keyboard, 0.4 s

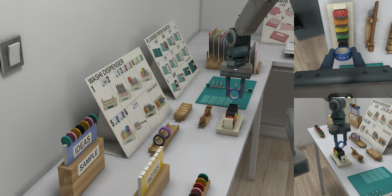R 329 611 1502, 0 100 1, -94 0 35, 41. Camera 1515, 0 38 92, 100 1 0

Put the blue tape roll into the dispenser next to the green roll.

> a2 f20 s5 x40
